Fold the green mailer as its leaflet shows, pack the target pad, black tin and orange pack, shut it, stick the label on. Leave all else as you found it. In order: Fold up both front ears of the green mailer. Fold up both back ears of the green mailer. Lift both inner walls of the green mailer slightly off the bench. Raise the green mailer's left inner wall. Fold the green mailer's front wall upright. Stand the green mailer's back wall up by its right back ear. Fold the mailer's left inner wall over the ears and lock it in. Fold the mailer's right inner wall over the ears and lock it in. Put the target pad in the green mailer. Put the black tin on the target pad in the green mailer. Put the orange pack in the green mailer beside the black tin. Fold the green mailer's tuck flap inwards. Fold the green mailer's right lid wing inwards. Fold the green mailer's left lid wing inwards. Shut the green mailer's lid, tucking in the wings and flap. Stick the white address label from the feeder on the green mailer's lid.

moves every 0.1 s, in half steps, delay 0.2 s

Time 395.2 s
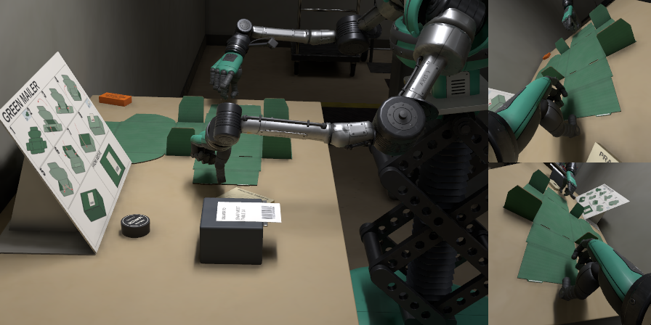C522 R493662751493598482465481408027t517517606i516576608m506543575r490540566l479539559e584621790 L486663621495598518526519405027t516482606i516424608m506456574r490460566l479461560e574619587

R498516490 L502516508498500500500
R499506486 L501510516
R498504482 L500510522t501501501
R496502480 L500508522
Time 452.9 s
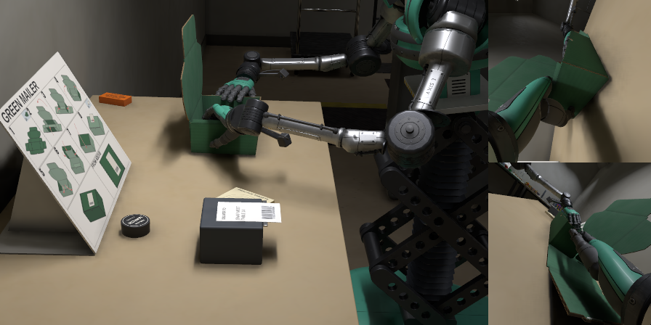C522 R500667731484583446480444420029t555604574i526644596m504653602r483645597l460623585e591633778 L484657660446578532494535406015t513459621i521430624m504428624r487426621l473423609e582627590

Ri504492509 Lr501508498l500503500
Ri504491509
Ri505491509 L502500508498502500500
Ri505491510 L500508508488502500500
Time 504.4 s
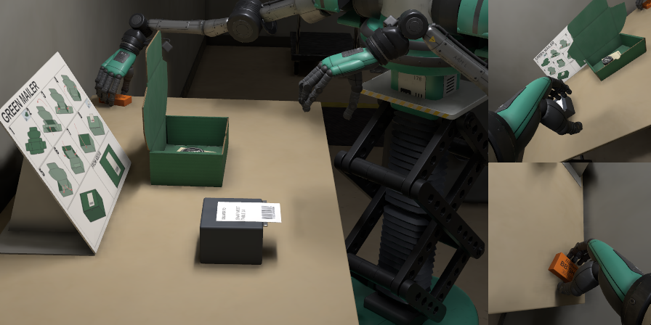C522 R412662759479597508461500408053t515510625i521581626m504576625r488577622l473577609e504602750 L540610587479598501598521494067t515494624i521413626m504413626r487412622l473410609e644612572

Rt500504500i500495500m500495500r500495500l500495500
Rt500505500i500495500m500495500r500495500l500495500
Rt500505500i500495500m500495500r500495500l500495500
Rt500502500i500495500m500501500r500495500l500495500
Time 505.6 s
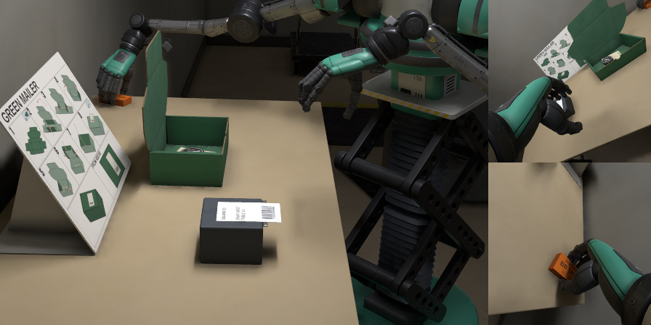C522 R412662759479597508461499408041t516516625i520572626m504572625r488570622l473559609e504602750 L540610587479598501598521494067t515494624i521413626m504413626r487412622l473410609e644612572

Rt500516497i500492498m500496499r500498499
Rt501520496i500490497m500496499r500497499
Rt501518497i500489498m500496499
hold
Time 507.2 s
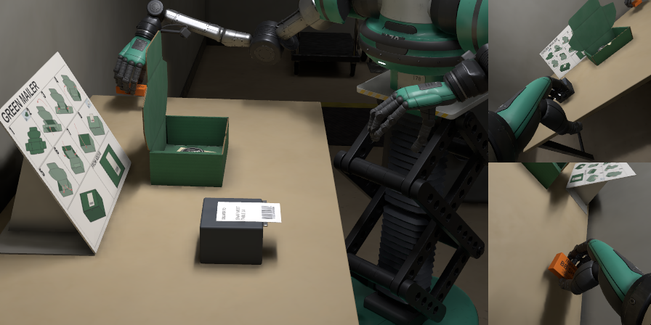C522 R431649741477597505479500402037t516518625i521570626m504570625r487569621l473567609e523622755 L576622570470595503595530490067t515494624i521413626m504413626r487412622l473410609e684615596

R577482424500478498500 L577528465501502504500
R574486422500476498500e533530483 L554522475
R574486420498478498500 L526512489
R572486419498478498500e530518496
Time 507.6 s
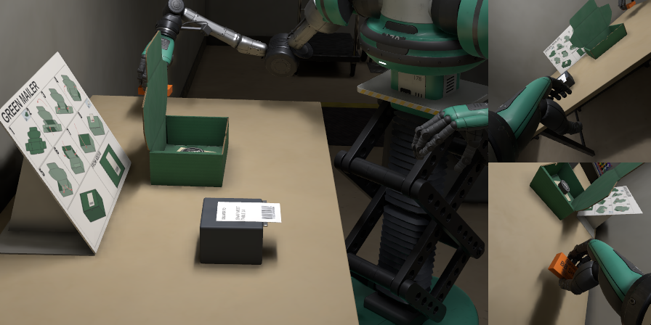C522 R448644724477597501496500400037t516518625i521570626m504570625r487569621l473567609e532629753 L592627563466594503593535489067t515494624i521413626m504413626r487412622l473410609e687621609

R571488417500478500500e525506513
R569488415500478500500e520504508
R569488413498478498500
R566488412498478498500
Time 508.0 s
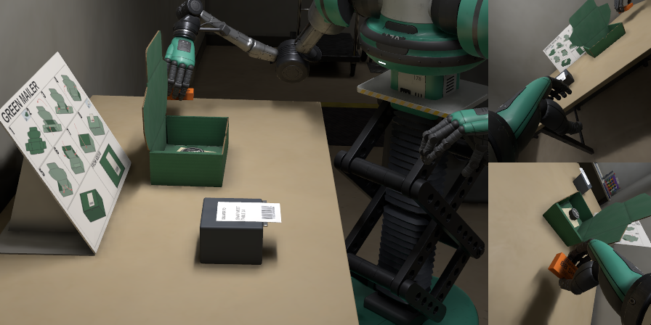C522 R463642707476597497511500401037t516518625i521570626m504570625r487569621l473567609e538632754 L593628563466594504593534489067t515494624i521413626m504413626r487412622l473410609e687621609

R564488412500480498500
R564488412500480498500
R562490410498480500500
R560490409498480500500e484510471
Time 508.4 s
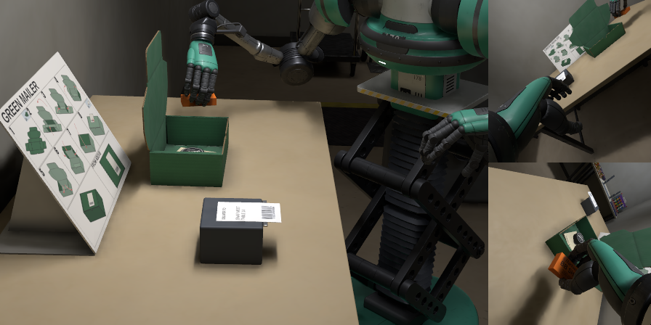C522 R478639687478597494527500404037t516518625i521570626m504570625r487569621l473567609e538633751 L593628563466594504593534489067t515494624i521413626m504413626r487412622l473410609e687621609

R557490407500480498500e477508464
R557490407500480498500e470504461
R555490408498480500500e469504457
R553490406498480500500e467504447
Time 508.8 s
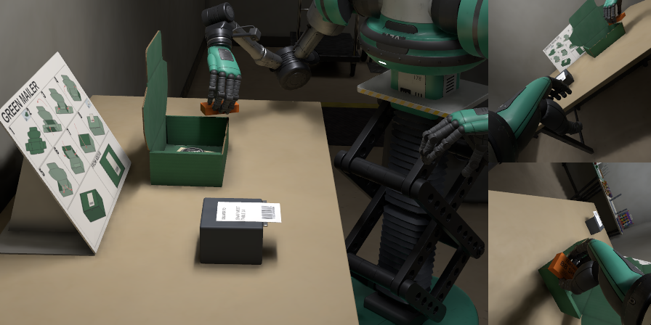C522 R491637667479597491541500409037t516518625i521570626m504570625r487569621l473567609e534635744 L593628563466594504593534489067t515494624i521413626m504413626r487412622l473410609e687621609

R551490406500482500500e468502439
R551490404500482498500e470502432
R553490404498480498500e475502425
R550490403498480500500e478500421
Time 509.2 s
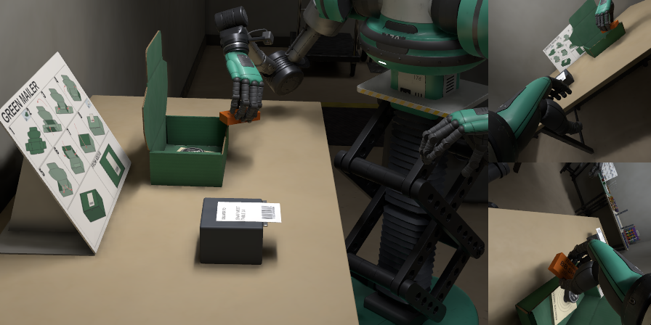C522 R503636647481598489553501415037t516518625i521570626m504570625r487569621l473567609e527635731 L593628563466594504593534489067t515494624i521413626m504413626r487412622l473410609e687621609

R548492403498482500500e483496416
R548492403498482498500t499518496e489492414
R550492403498482498500e495488413
R547492407498484500500e498486417
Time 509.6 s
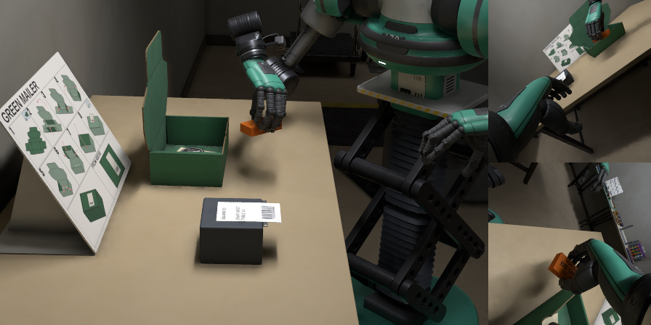C522 R514634626483598486565500424037t516518625i521570625m504570625r487569621l473567609e523634713 L593628563466594504593534489067t515494624i521413626m504413626r487412622l473410609e687621609

R541492419498486500500e500486429
R527494442498488500500e502488449
R513496473
hold
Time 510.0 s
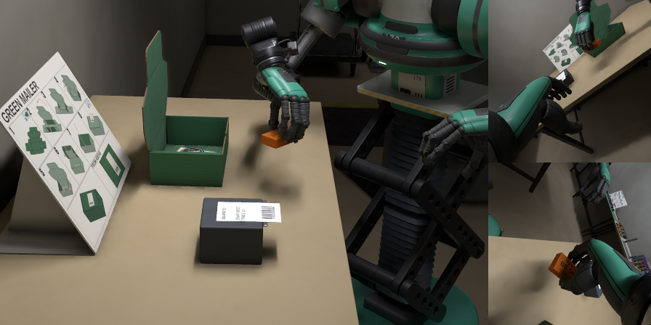C522 R523633608485597484573500432037t515518625i521570625m504570625r487569621l473567609e523631698 L593628563466594504593534489067t515494624i521413626m504413626r487412622l473410609e687621609

hold
hold
hold
hold
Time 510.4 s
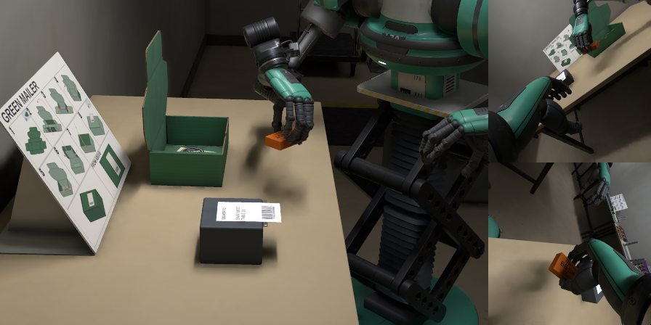C522 R523633608485597483573500432037t515518625i521570625m504570625r487569621l473567609e523631698 L593628563466594504593534489067t515494624i521413626m504413626r487412622l473410609e687621609

B501501496
B502503487
B503505476
R500500498 B504507467
B505509458
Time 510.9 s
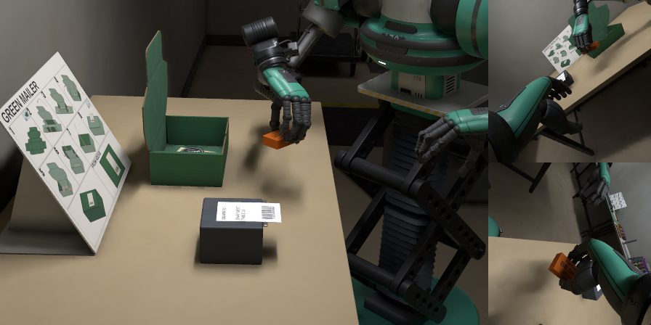C522 R520633610484597484571500429037t515518625i521570625m504570625r487569621l473567609e524631700 L589628562467594505593534486067t515494624i521413626m504413626r487412622l473410609e684621605

B506511449
B507513441
B508514435
B509515430
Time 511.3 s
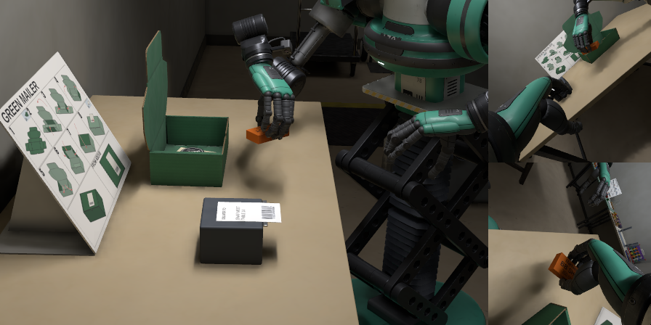C522 R511633619482597486559500420037t515518625i521570625m504570625r487569621l473567609e528631707 L572628561468594510590534472067t515494624i521413626m504413626r487412622l473410609e673621589

B510516426
B510517422
B510517420
B510517420
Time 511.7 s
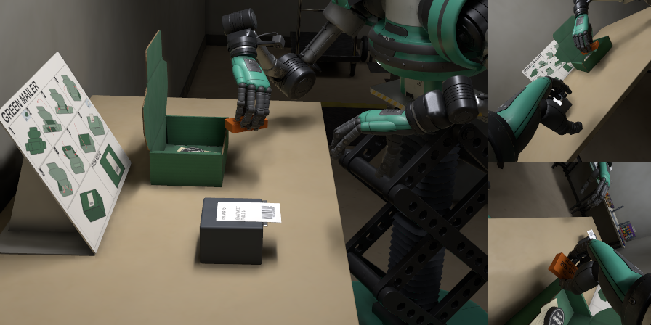C522 R500633634479597491540500408037t515518625i521570625m504570625r487569621l473567609e536631717 L546628565471594517581534452067t515494624i521413626m504413626r487412622l473410609e651621570

B511517422
B510516424
B510515427
B509514431
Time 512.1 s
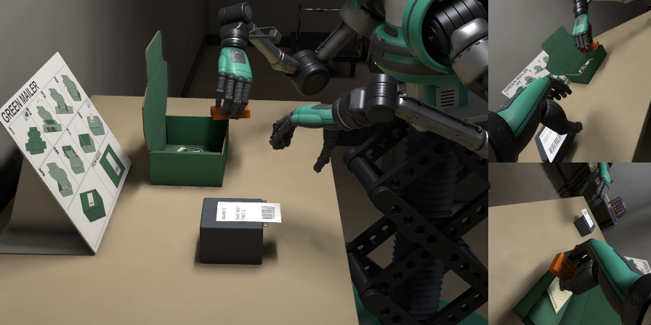C522 R492633653478597496517500401037t515518625i521570625m504570625r487569621l473567609e547631725 L521628575476594524568534435067t515494624i521413626m504413626r487412622l473410609e624621555

B508514437
B507512445
B506510453
Rt501517497r501497499 B504508462
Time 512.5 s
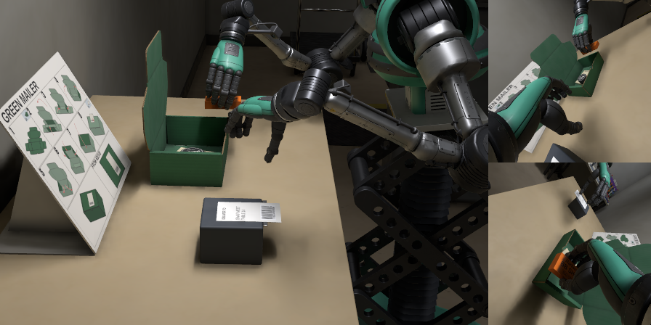C522 R490633670477597500498500400037t515518625i521570625m504570625r487569621l473567609e557631729 L502628587481594528554534423067t515494624i521413626m504413626r487412622l473410609e599621548

B503507471
B502504480
B501502490
hold
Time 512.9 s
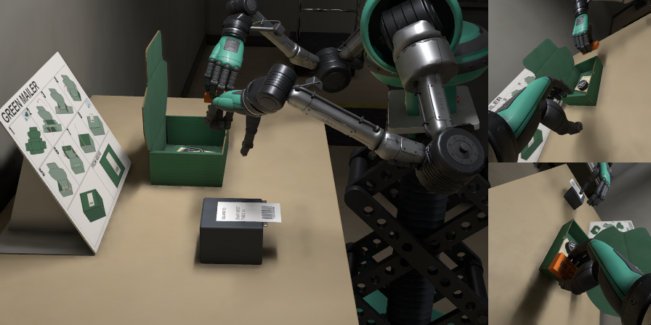C522 R489633678477597502488500401037t516518625i521570625m504570625r488569621l473567609e562631731 L494628595483594529546534418067t515494624i521413626m504413626r487412622l473410609e587621546

hold
hold
hold
R485512474500504500500e491492504 L501500504
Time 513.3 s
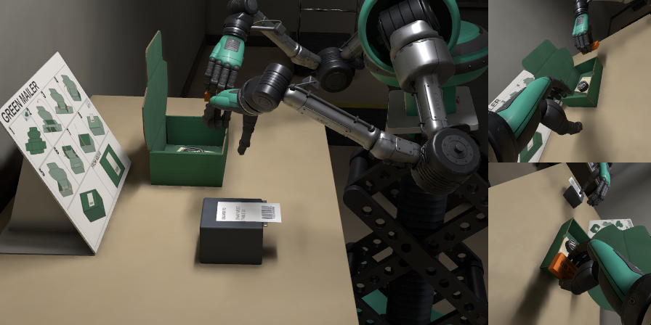C522 R490633678477597502488500401037t516518625i521570625m504570625r488569621l473567609e563631731 L494628595483594529546534418067t515494624i521413626m504413626r487412622l473410609e587621546

R468526449500510500500e479486498 L502500508
R454534432500514500500e468478494
R448538423500518500500e460470492
R450540422500518500500e456464492 L500498500
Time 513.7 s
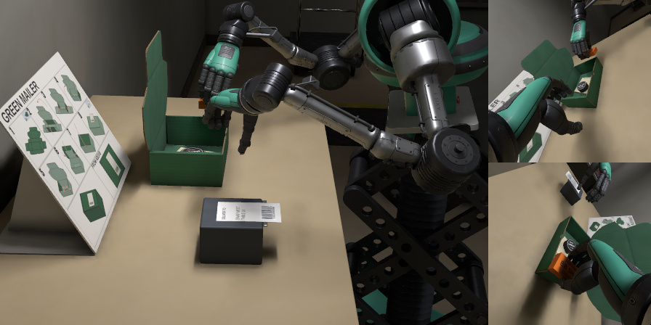C522 R484638669478597504482500402037t516518625i521570625m504570625r488569621l473567609e558628730 L494628596483594529546534418067t515494624i521413626m504413626r487412622l473410609e587621546

R456540429498518500500e459464490
R468542451498514502500e479482486
R482542473498510502500e497502486
R494542489
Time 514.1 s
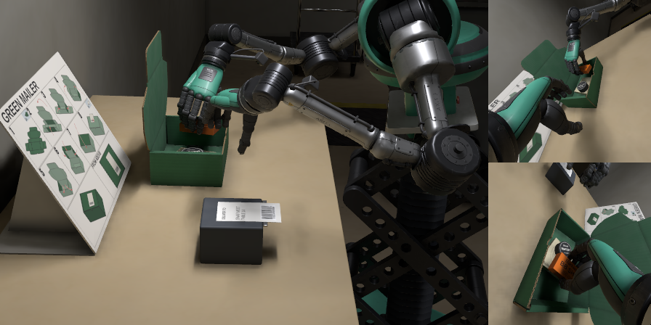C522 R474647655479598507470500405037t516518625i521570625m504570625r488569621l473567609e550622727 L494628596483594529546534418067t515494624i521413626m504413626r487412622l473410609e587621546

R497538496
R500530500
R500522500t500518496m500496498r500499500
R500512502
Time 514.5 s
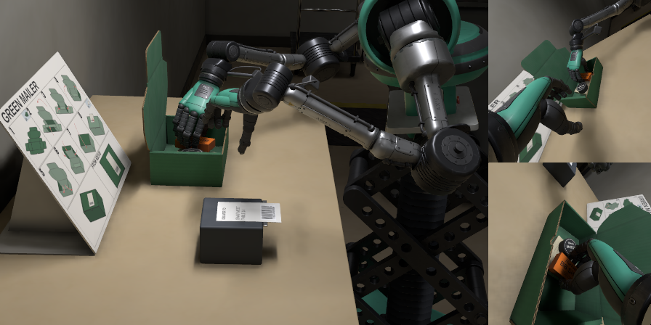C522 R473656653479597507468500405037t516518625i521570625m504570625r488569621l473567609e552624726 L494628596483594529546534418067t515494624i521413626m504413626r487412622l473410609e587621546

R500502500
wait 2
Rt500509499i500495500m500498500
Rt501500500i500500501m500499500r500499500
R500498500t500499500i500501500m500501500r500501500l500501500
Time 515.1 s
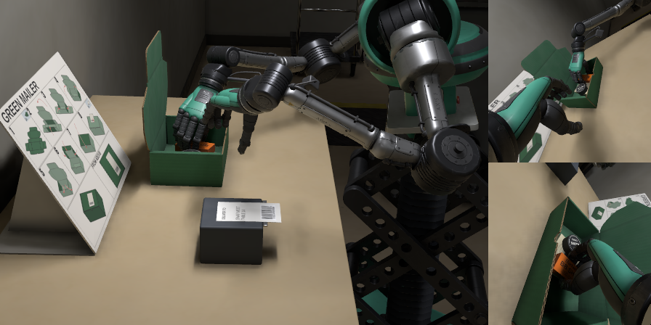C522 R473657653478597507468500405037t516518625i521570626m504570625r488569621l473567609e552624726 L494628596483594530546534418067t515494624i521413626m504413626r487412622l473410609e587621546

R500498500t500499500i500502500m500502500r500502500l500502500
R500496500t499499500i500502499m500503500r500503500l500503500
R500492500t500498500i500503500m500503500r500504500l500504500
R500478500t499494499i500510499m500508500r500510500l500512500
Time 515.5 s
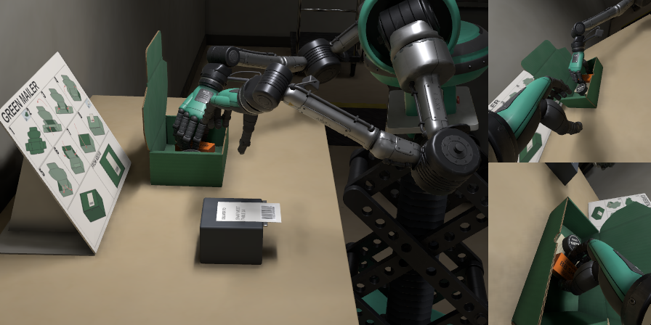C522 R473657653479597507468500405041t516516625i521572626m504572625r488571622l473568609e552624726 L494628596483594530546534418067t515494624i521413626m504413626r487412622l473410609e587621546

R502462500t499496499i500511499l500512500
R502454502500502500500t500499500i500507500l500510500
R504456507498502500500t500501500i500501500m500502500
R515456524489506498500i500498500
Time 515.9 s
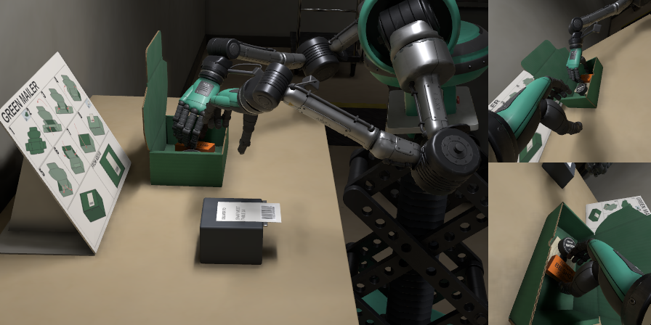C522 R473650653478597507467499406055t515511624i521583625m504580625r488581622l473582610e551623727 L494628596483594530546534418067t515494624i521413626m504413626r487412622l473410609e587621546

R527456544483510497500
R541460565479512498500
R550462578477514498500
R555464585477514496500
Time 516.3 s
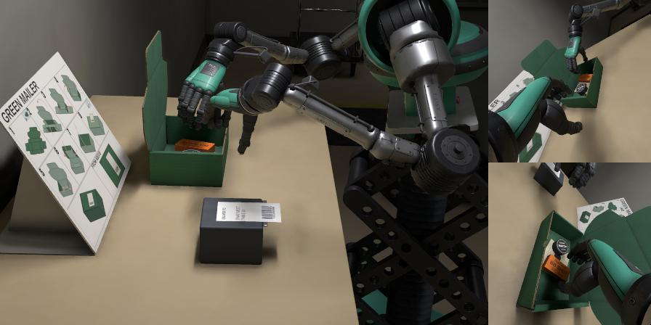C522 R479640662479598497461489409053t515512624i521581625m504581625r488581622l473583610e557625735 L494628596484594530546534418067t515494624i521413626m504413626r487412622l473410609e587621546

R556466587477514496500
R556468587477512496500
R555470583477512496500
R549474574481510496500
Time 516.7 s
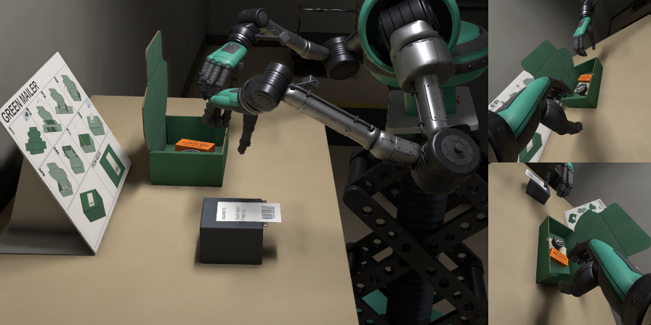C522 R491633680479596482452474416053t515512624i521581625m504581625r488581622l473583610e574627751 L494628596483594530546534418067t515494624i521413626m504413626r487412622l473410609e587621546

R540478559485508497500
R523486534491504498500
hold
hold
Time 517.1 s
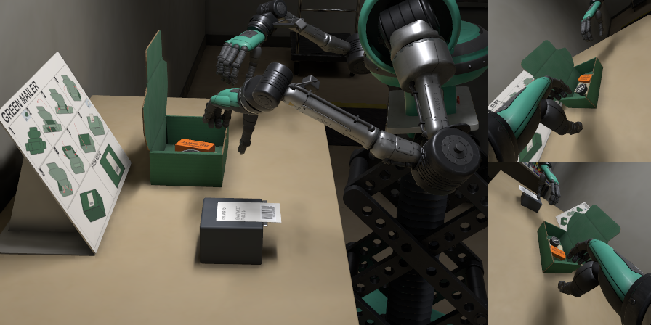C522 R499628692479594472446465423053t515512624i521581625m504581625r488581622l473583610e588626759 L494628596483594530546534418067t515494624i521413626m504413626r487412622l473410609e587621546

hold
hold
B495503506
B488508515
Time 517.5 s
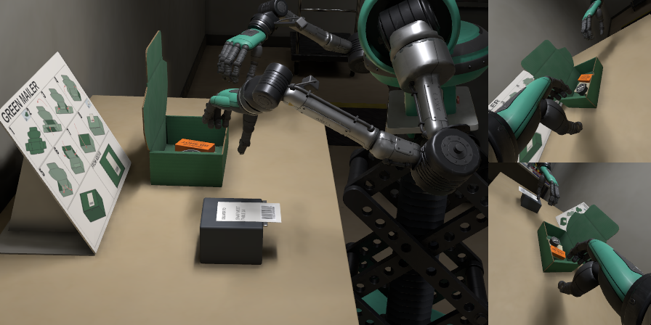C522 R499628692480594472446466423053t515512624i521581625m504581625r488581622l473583610e588626759 L494628596483594530546534418067t515494624i521413626m504413626r487412622l473410609e587621546

R504498497 B486510518
B491507512
hold
hold
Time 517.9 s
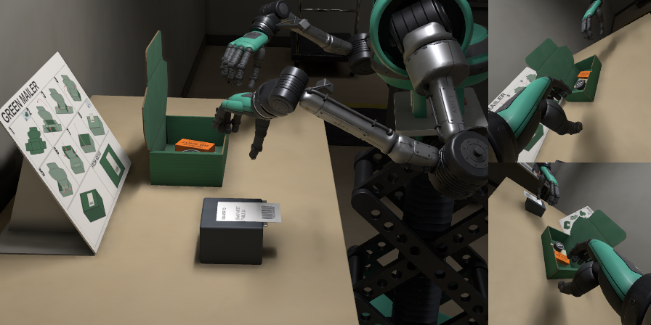C522 R502627682481594472450466421053t515512624i521581625m504581625r488581622l473583610e588626754 L501628586482594529549534420067t515494624i521413626m504413626r487412622l473410609e595621541

hold
hold
hold
hold
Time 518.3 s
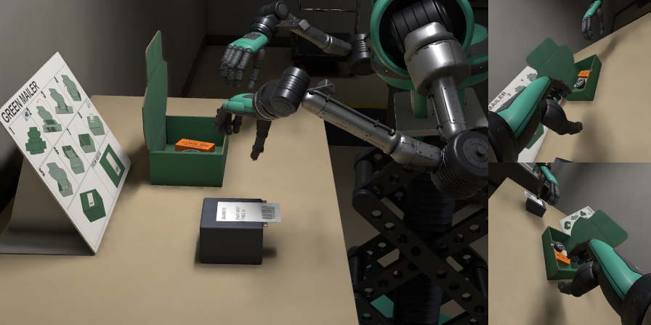C522 R501628684481594471450466421053t515512624i521581625m504581625r488581622l473583610e587626754 L500628588482594529549534420067t515494624i521413626m504413626r487412622l473410609e595621541

hold
hold
Lt501499500i500499500
Lt521491501i501487498m500493501r500498500
